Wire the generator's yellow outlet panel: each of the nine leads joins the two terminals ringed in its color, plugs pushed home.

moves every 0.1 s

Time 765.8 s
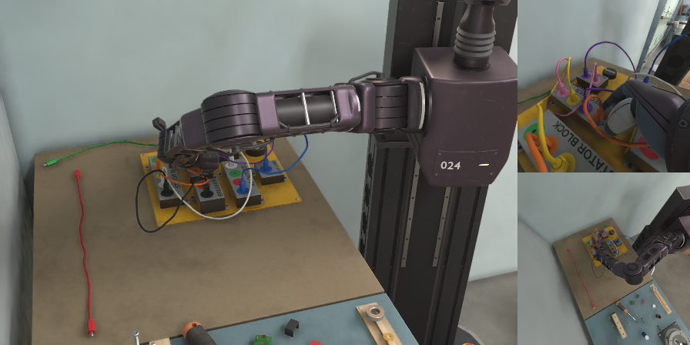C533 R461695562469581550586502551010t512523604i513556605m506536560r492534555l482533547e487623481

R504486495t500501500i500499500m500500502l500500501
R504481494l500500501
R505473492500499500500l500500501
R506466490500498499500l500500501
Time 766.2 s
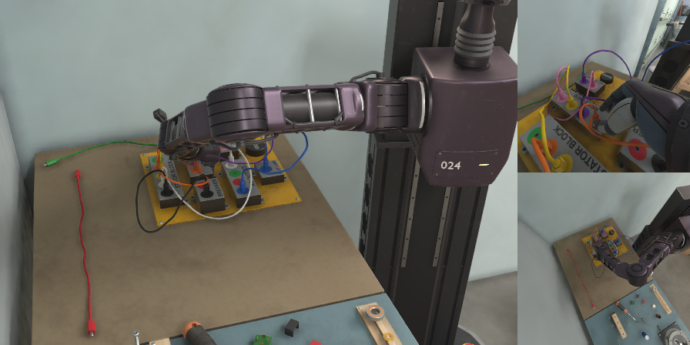C533 R462690560468581550586502551009t512524605i513555605m506536562r492534555l482533548e490618478

R507457487499497499500l500500501
R507453485498496498500
R509456479497493497500
R511463471496490496500
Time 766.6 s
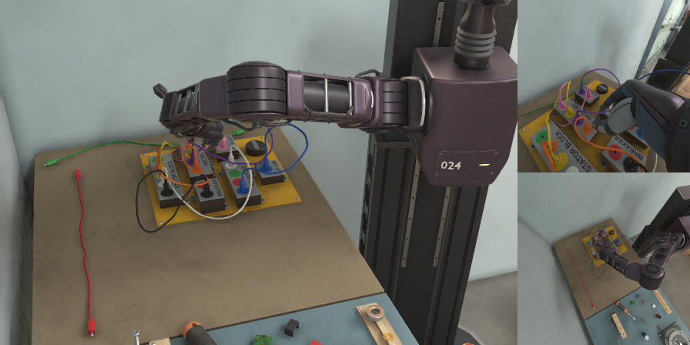C533 R464674555467582546583502555009t512524604i513555605m506536562r492534555l482533549e498606473

R515472462495486495500
R517480456494484494500
R518484452494483493500
R518487451494483493500
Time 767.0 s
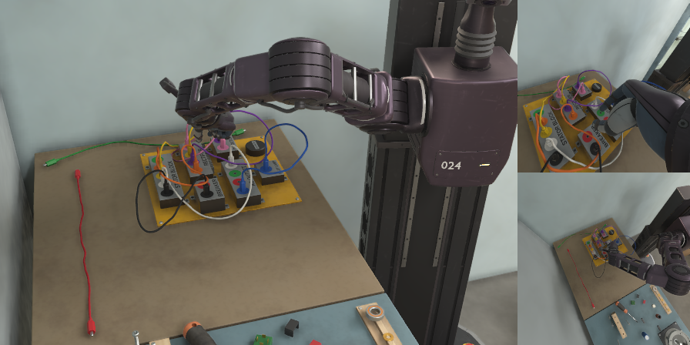C533 R470663539466588534571501570009t512524604i513555605m506536562r492534555l482533549e515594465

R518487451494483492500e546475492
R518487452494483492500e544477496
R516487455495484492500
R514490461496486493500
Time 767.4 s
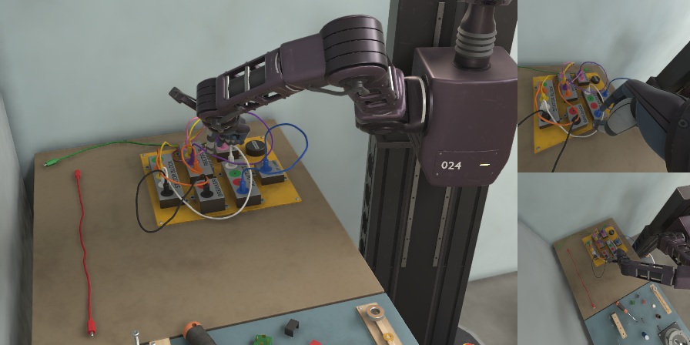C533 R477658518469593518551500586009t512524604i513555605m506536562r492534555l482533549e533586462

R510493472497490494500
R507495482498493496500
hold
R502499498
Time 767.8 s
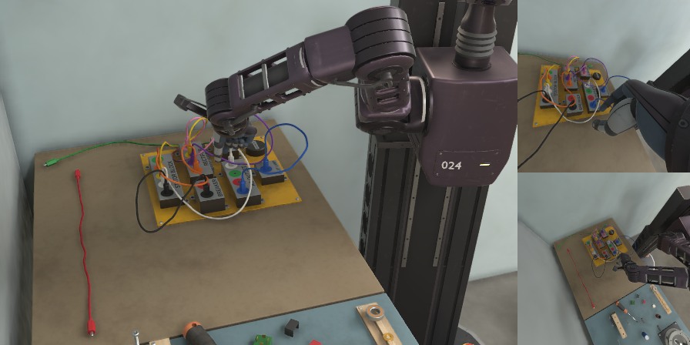C533 R480656509473595513542500591009t512524604i513555605m506536562r492534555l482533549e540584462

R501500500
hold
hold
B497499497
B487495489
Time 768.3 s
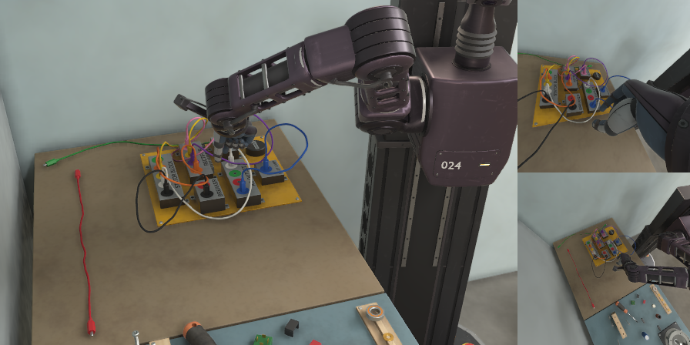C533 R480656510473595513542500591009t512524604i513555605m506536562r492534555l482533549e539584463

B473490477
B460485465
B450482456
B444480451
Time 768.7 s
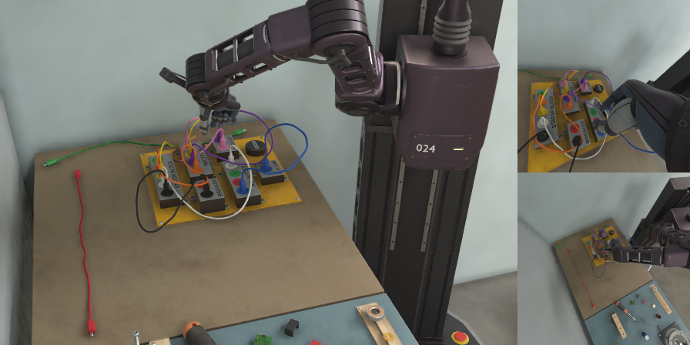C533 R471656541475596516552500585009t512524604i513555605m506536562r492534555l482533549e527584483

B443480450
B447481453
B455484460
B466487470
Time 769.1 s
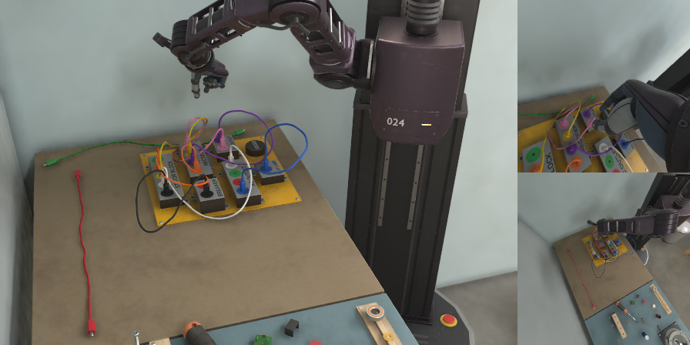C533 R466656579477596518563500578009t512524604i513555605m506536562r492534555l482533549e513584515

B478492481
hold
hold
hold
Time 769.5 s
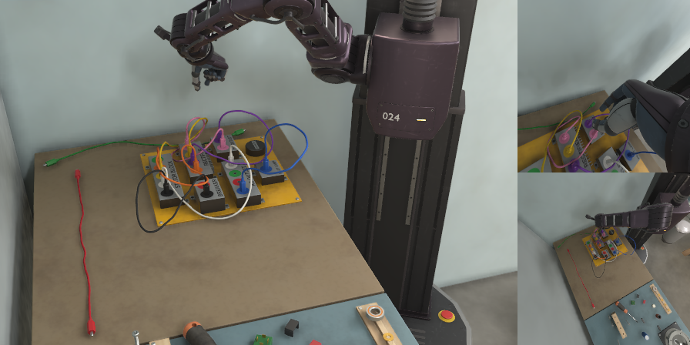C533 R466656585477596519564500577009t512524604i513555605m506536562r492534555l482533549e511584523

hold
hold
hold
hold
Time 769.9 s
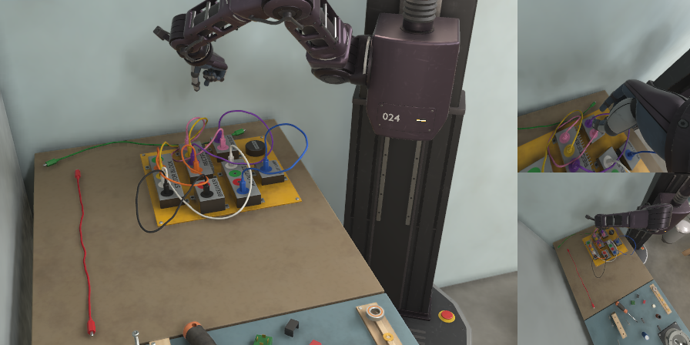C533 R465656585477596519564500577009t512524604i513555605m506536562r492534555l482533549e511584523

hold
R499500499500498500500
R497500499499496499500
R493501499498492497500
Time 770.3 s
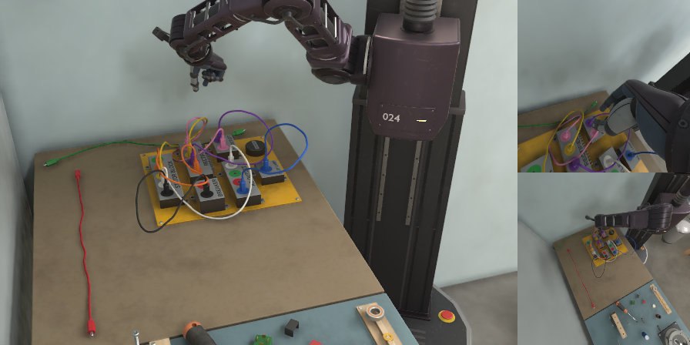C533 R464656584478596518562500579009t512524604i513555605m506536562r492534555l482533549e511584524

R489502498497488495500
R484503497496485493500
R482502496496483492500
R482502496496482492500
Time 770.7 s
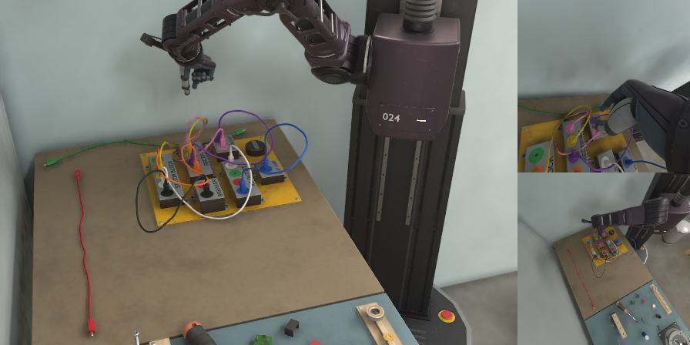C533 R458657583484598509545499590009t512524604i513555605m506536562r492534555l482533549e508581528

R482503496497481492500
R481503496497481492500
R481503496498481492500
R481503496498482492500
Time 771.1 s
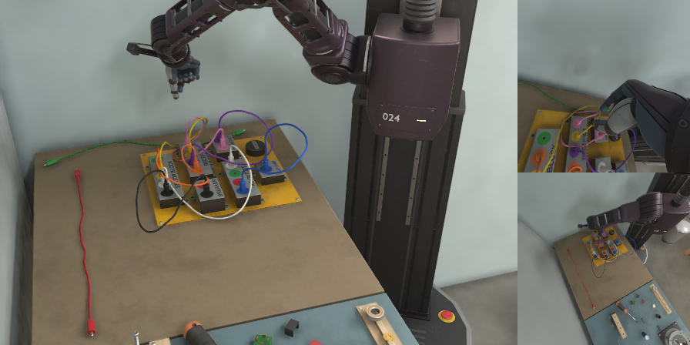C533 R452659581493600503523499597009t512524604i513555605m506536562r492534555l482533549e504580533

R481503495499482492500
R481503495499482492500
R481503495500481491500
R481503495501481491500
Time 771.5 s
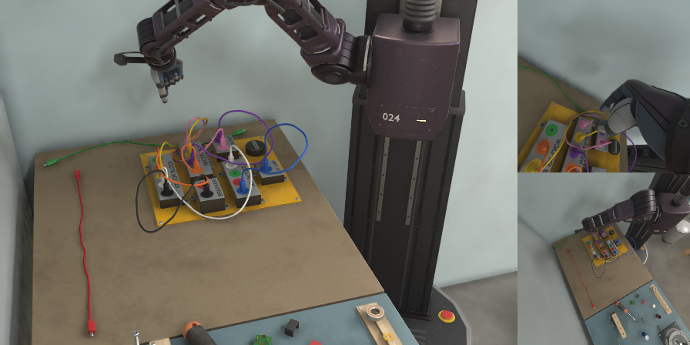C533 R444660580504600502499498600009t512524604i513555605m506536562r492534555l482533549e499580537

R481503495501482492500
R481503495502482492500
R482503494502482492500
R482503494503482492500
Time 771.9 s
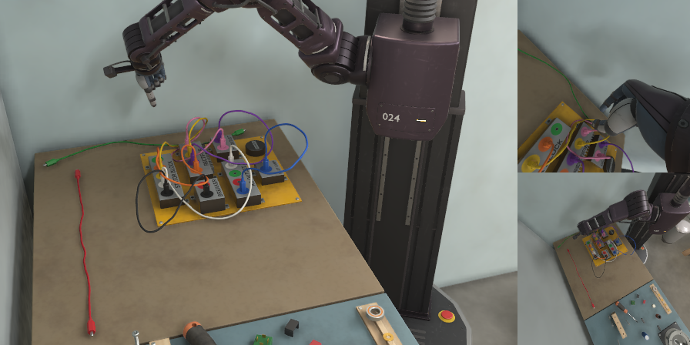C533 R436661577516598507471498596009t512524604i513555605m506536562r492534555l482533549e494582540

R481503494503481492500
R481504495504481492500
R481504494504481493500
R482504494505482493500
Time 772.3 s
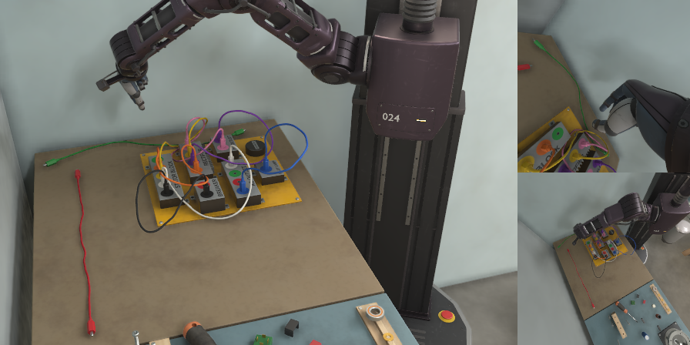C533 R429663576524596518448497585009t512524604i513555605m506536562r492534555l482533549e490586541

R482503493505482494500
R482503494506482494500
R482503494506481494500
R482504494507481494500
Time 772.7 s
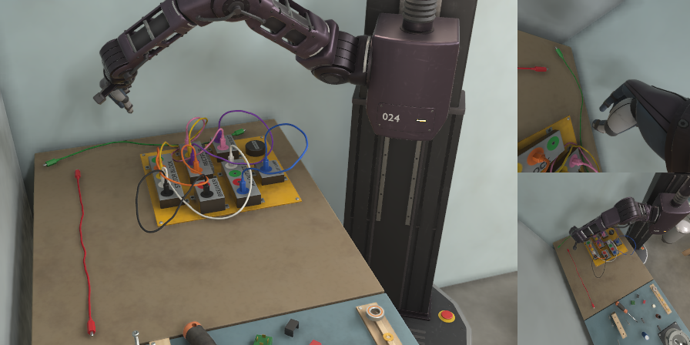C533 R421664574526591531428497570009t512524604i513555605m506536562r492534555l482533549e486589541

R482503494507482495500
R483504494507482495500
R483503493507481495500
R483504493508481496500
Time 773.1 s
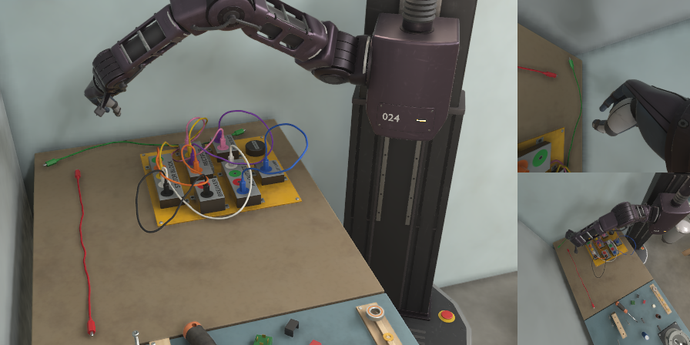C533 R414666572523586546413496550009t512524604i513555605m506536562r492534555l482533549e484593540

R483504494508482497500
R483506494508482498500
R483508494508482498500
R483515494509481498500
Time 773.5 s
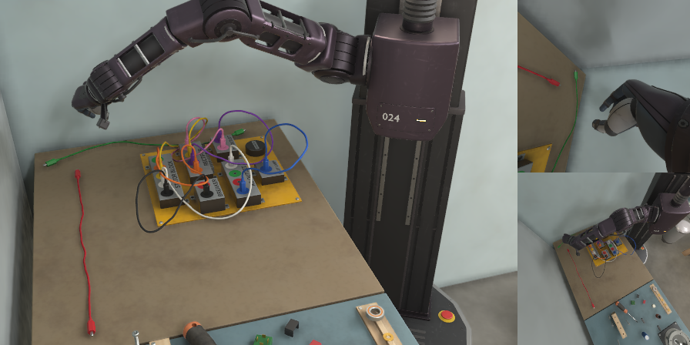C533 R408668570515580558405496530009t512524604i513555605m506536562r492534555l482533549e482598538

R483522494509481499500e492522491
R483528494509482499500e492528489
R483532494509482500500
R483534494508482501500
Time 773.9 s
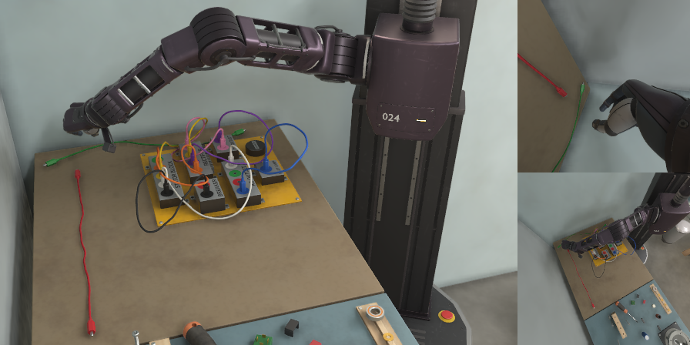C533 R399679568498570571400495502009t512524604i513555605m506536562r492534555l482533549e479608533

R484534494508482501500
R485531495508483501500
R487527496507485501500
R491520498504489501500
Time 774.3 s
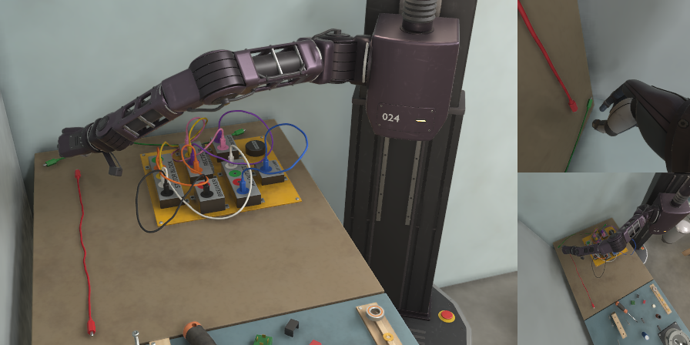C533 R393690566483563575402495482009t512524604i513555605m506536562r492534555l482533549e478625526

R495512499502493501500
R498505500501496501500
hold
R501499500
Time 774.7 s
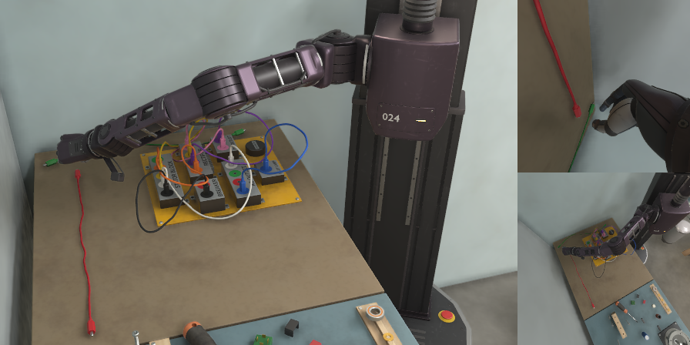C533 R391693566477562575403495475009t512524604i513555605m506536562r492534555l482533549e479632524

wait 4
R502498501
hold
hold
hold
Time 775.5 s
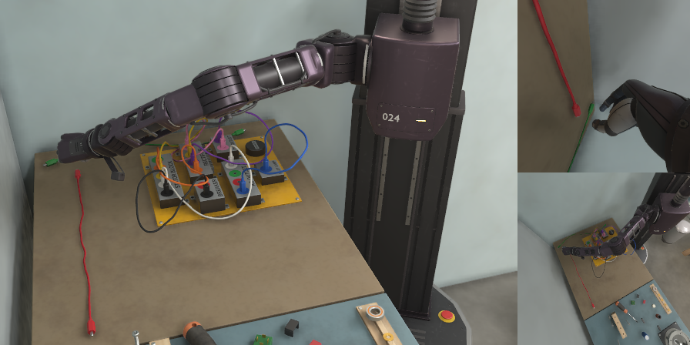C533 R391693566478562575403495475009t512524604i513555605m506536562r492534555l482533550e479632524

R501504501
R501510501500499500500
R501519502500498500500
R501523502500497500500
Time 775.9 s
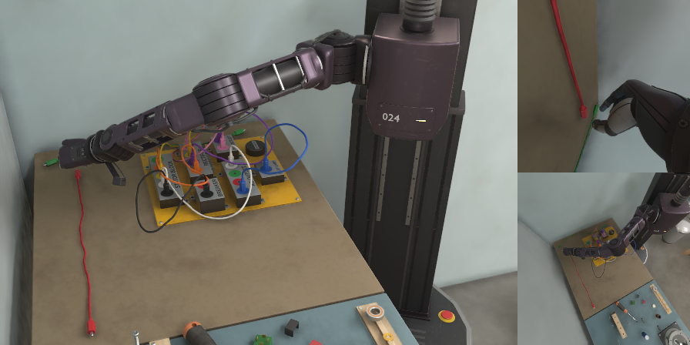C533 R391698566476562575404495474009t512524604i513555605m506536562r492534555l482533549e479636524

R502522501500497500500
R502517501
R502510500
R501506500
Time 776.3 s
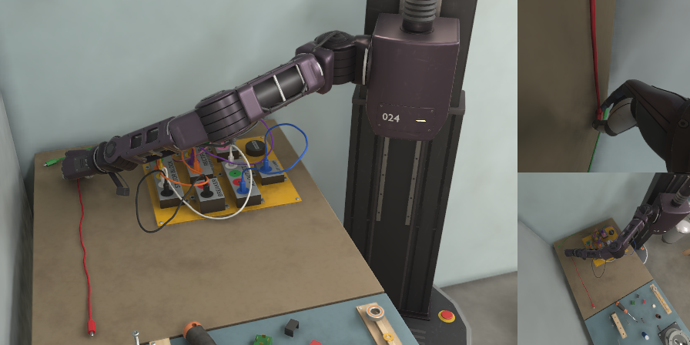C533 R391704566475562575404495472009t512524604i513555605m506536562r492534555l482533549e480644523

hold
Rt501500500
Rt502500500
Rt503500500
hold
Rt502504500i500495500
R501501501
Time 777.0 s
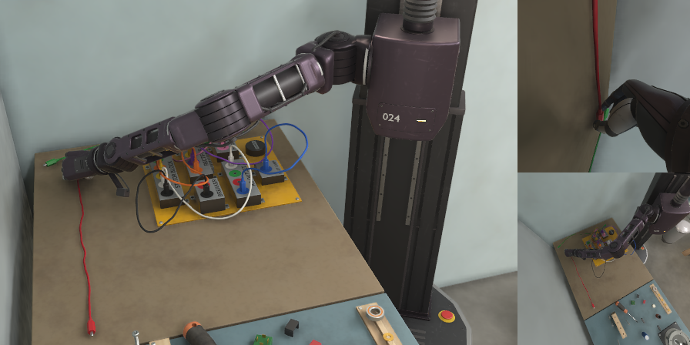C533 R391705566475562575404495472009t511524604i513555605m506536562r492534555l482533549e480644524

Rt502504500i501495500
Rt502505500i501494500
Ri501493499
Rt502505500i501492499
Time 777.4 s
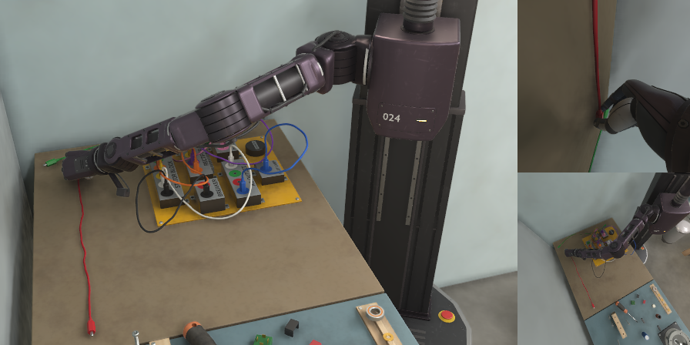C533 R391704566475561575404495472004t511527605i513551606m506536562r492534555l482533549e480644524

Rt502507498i502490497
Rt503517493i504479491m500501498r500500498l501500499
Rt505527487i506471484m500500497l501500498
Rt505528487i507469483r500500497
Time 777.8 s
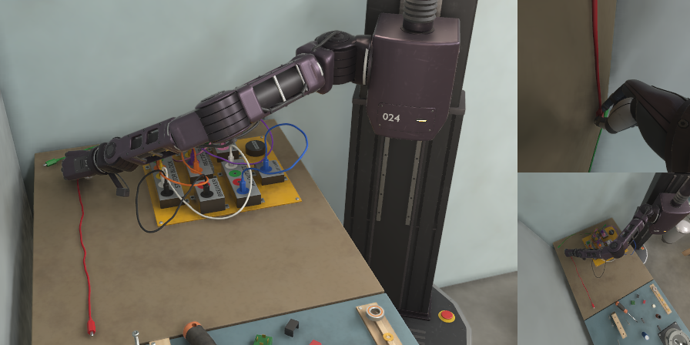C533 R391704566475561575404495472000t512530604i513549606m506536560r492534554l482533548e480644524

Rm500500497l500500498
Rr500500498l500500498
Rm500500497r500500498
Rt504526487i506471484r500500498l500500498
R501500500t504525488i506472485m500500497r500500498
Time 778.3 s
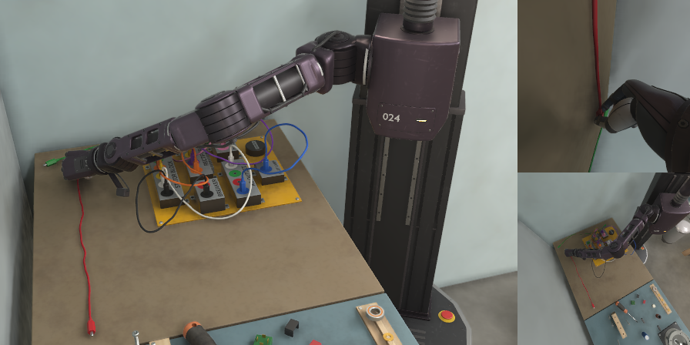C533 R391704566475561575404495472000t512530604i513549606m506537556r492534551l482533546e480644524

R501497500
R501493500t504524489i506472486m500500498r500500498l500501498
R502489501t503521491i505476488m500501498
R502488501t501513495i503483493r500501498
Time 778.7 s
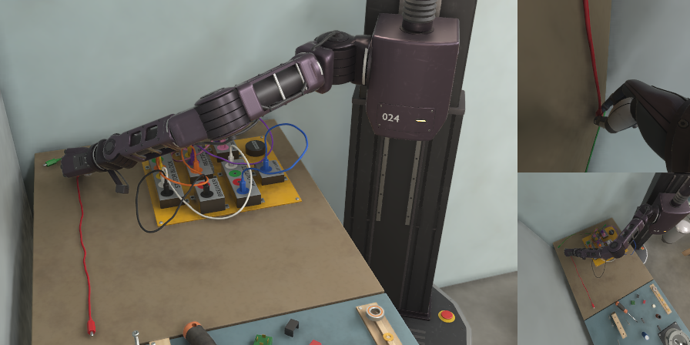C533 R391703566475562575404495472000t512530604i513549606m506537553r492534549l482534544e480643523

R502491500t500510496i502487495l500501499
R501495500t501511496
Rr499501499
Ri502488496
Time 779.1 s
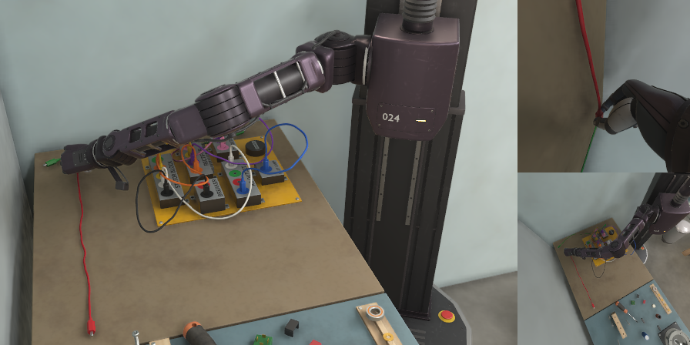C533 R391700566475562575404495472002t512528604i513548606m506538553r492535547l482535543e480641523

hold
hold
hold
R502496500
R504491500498499500500
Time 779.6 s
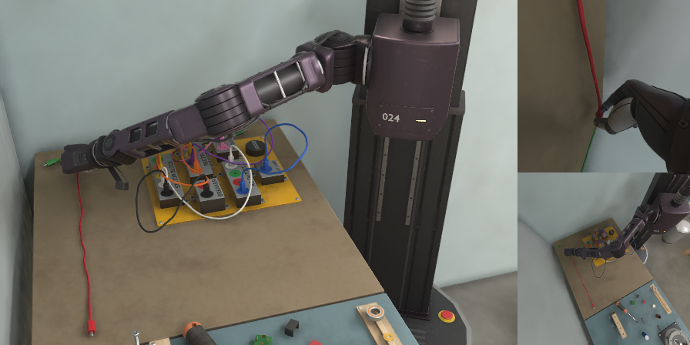C533 R391700566475562575404495472002t512528604i513548606m506538553r491535547l482535543e480640523

R509482499495496499500
R515472499492493497500
R521463498488491495500
R524458498486490494500t501515495i503485494r500501500
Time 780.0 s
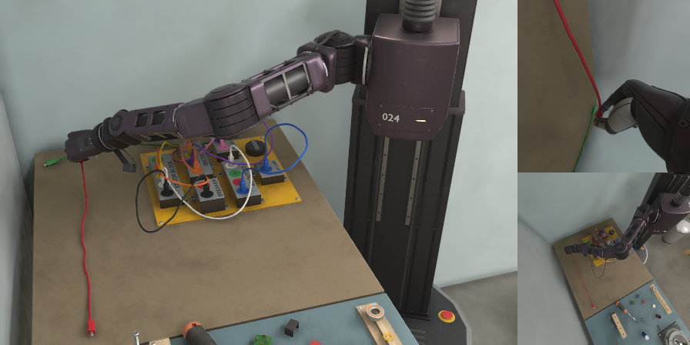C533 R395693565472568568406495466002t512528604i513548606m506538553r491535547l482535543e485637517

R525457498485489493500t501517494i503483493
R525457498485489492500t501519493i503480492e504447505
R526459498485489491500t502522491i504478490e502443512
R527462498486489491500t502524490i504476488e503445516
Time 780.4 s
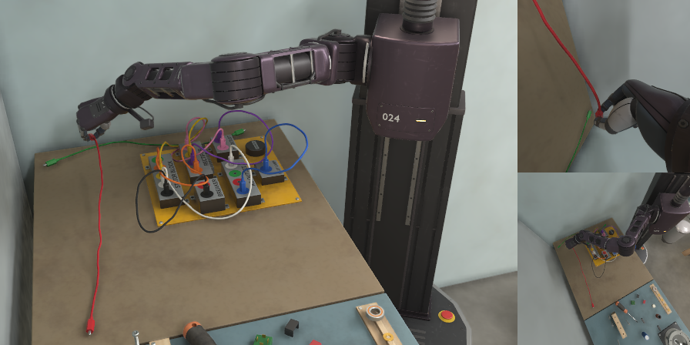C533 R405675563471584546412496452001t512529604i514548606m506538553r491536547l482535543e488619518

R530469498486489490500t503525489i504476487
R532477497486489490500
R535485496486488489500
R536490495487488489500
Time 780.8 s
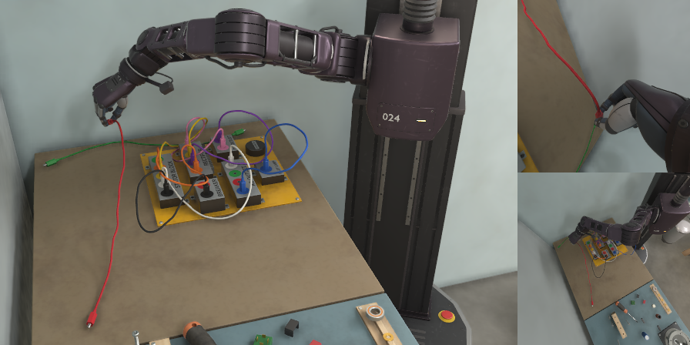C533 R417666561476594526420496440001t510529604i514547605m506538553r491536547l482535543e490602524

R538493495488488488500e503473518
R537494495488489487500e503473520
R538494494488489487500t506526489i504477489e504468527
R537494495489489487500e505465534
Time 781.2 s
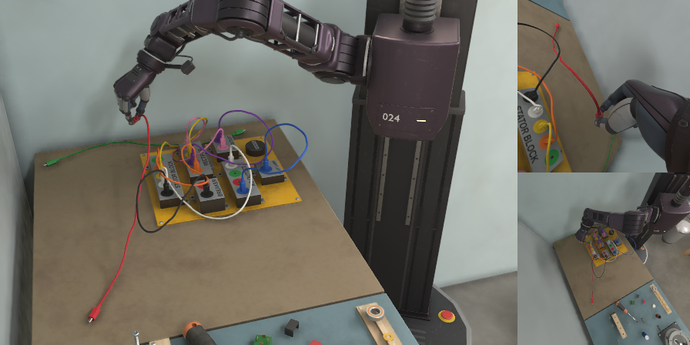C533 R431664559489599508429497430001t510529604i514547605m506538553r491536547l482535543e492592531

R537494494489488486500e507463540
R537494494490488486500e506468540
R536495494491489486500e506476535
R536495494491489485500t504524489i505475487e505481533
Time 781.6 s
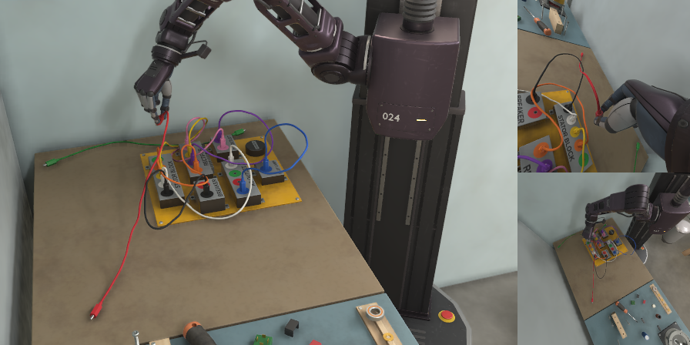C533 R446661556506600493440498420001t512530604i513548606m506538553r491536547l482535543e495579545

R536494493491489485500e503487526
R536494493492489485500e503489524
R536495493493489485500e502491523
R535497493493489485500e499495519
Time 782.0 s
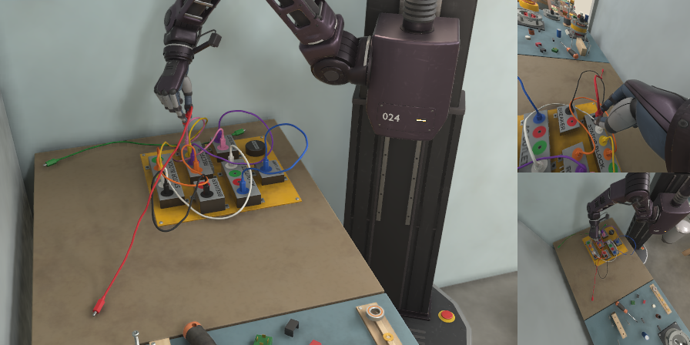C533 R459660553525596486450500413001t512529604i514548606m506538553r491536547l482535543e497574555

R533504494493490486500e493501513
R530512494494491487500t503521491i504479490
R527522494495492488500t502519492i503481491
R524530495496493489500t501512496i502488496
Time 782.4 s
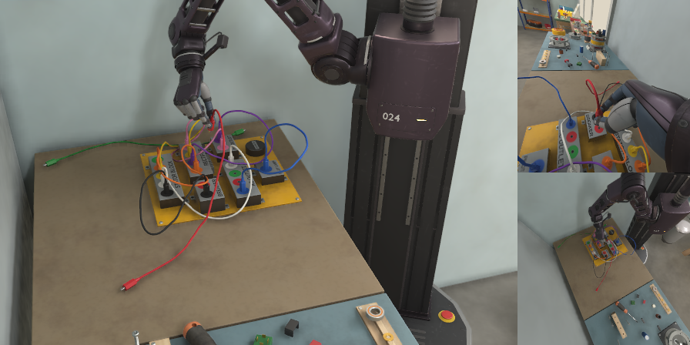C533 R471662551543588482462500407001t512529604i513548606m506538553r491536547l482535543e493575558

R523536495497493490500
R522538496497494491500
R520535496498495492500i502486495
R518530496498495493500t502515494i503484493
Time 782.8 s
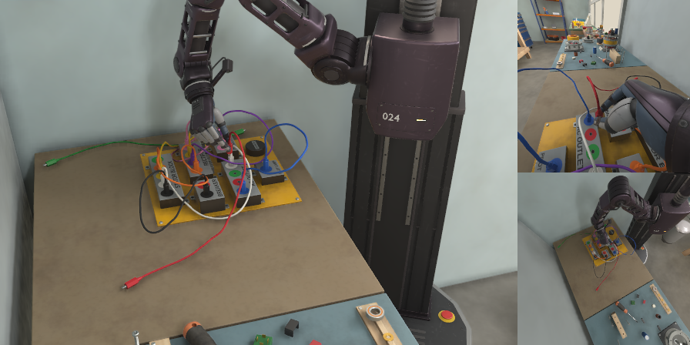C533 R480675549556581482470500405002t512529604i514549606m506538553r491536547l482535543e483584561

R513522497499496495500t503518493i503481492
R508513498499498497500t503521492i502480491
R504506499t502514496i500487495
Rt502512496i502489496
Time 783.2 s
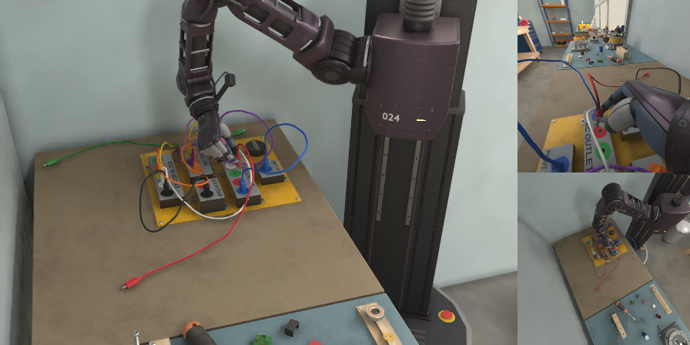C533 R485683548562577484474500403001t512529604i513548606m506538553r491536547l482535543e478590562

hold
hold
hold
hold
R501500499
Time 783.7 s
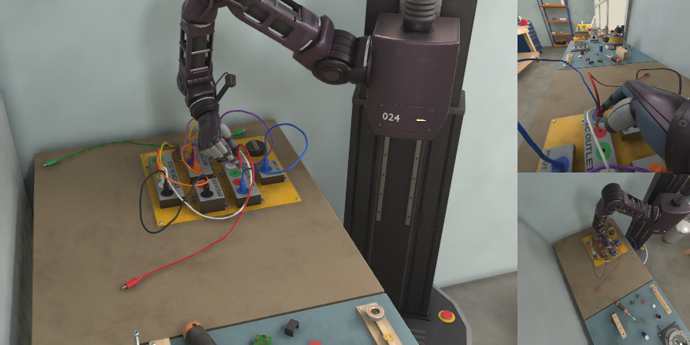C533 R485683548562577484474500403002t512529604i513548606m506538553r491536547l482535543e478590562

hold
hold
R500500500
hold
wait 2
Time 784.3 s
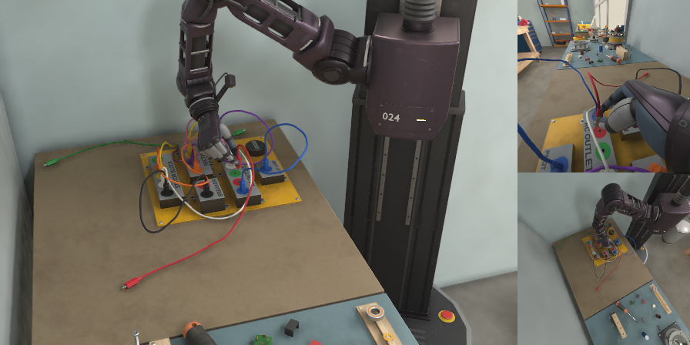C533 R485683548562577484474500403002t512529604i513548606m506538553r491536547l482535543e478590562

R501504500t501516494i503484494
R501509500500499500500i503484493
R501515500i502483493
R501518500500499501500
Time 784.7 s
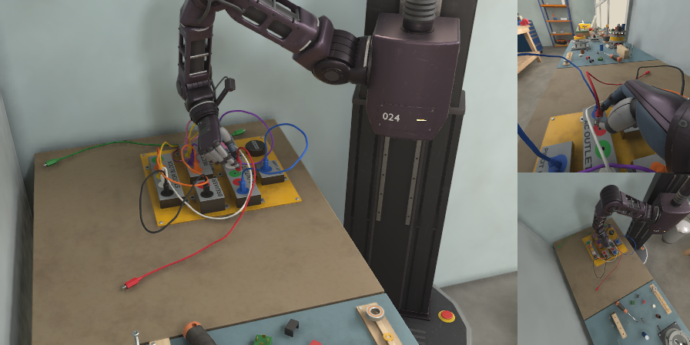C533 R485687548562576484475500403001t512529604i513548606m506538553r491536547l482535543e476593563

R501516500
R501512500
R501508499
R501506499
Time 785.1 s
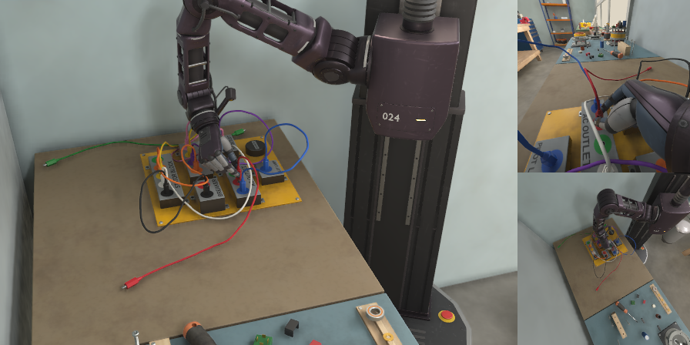C533 R485692548562577484476500403001t512529604i513548606m506538553r491536547l482535543e473597565

R500505500
R500505500t502520492i504481491
Rt501523490i504477489
Rt501526488i505474487
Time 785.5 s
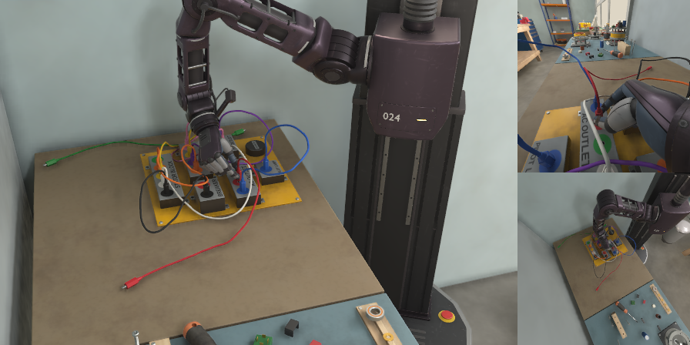C533 R485693548562577484476499403001t514530604i513548606m506538553r491536547l482535543e472598565

Rt501528485i506471484
Rt501531483i506469481
Rt502532483i507467480
Rt502531483i507467479
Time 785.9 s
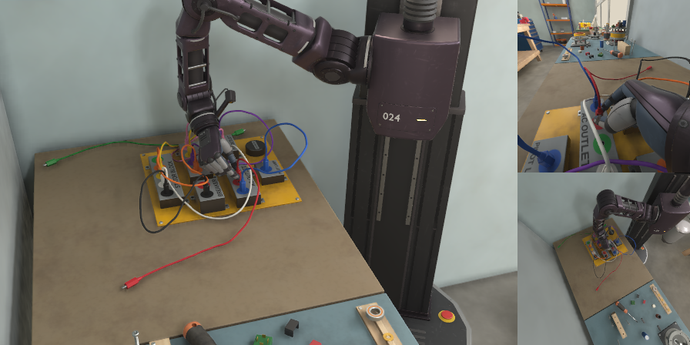C533 R485693548562577484475499403000t514531604i514548606m506538553r491536547l482535543e472598565

R501503500501496500500
R501503500501488500500
R501503499501481500500
R501504499500478500500
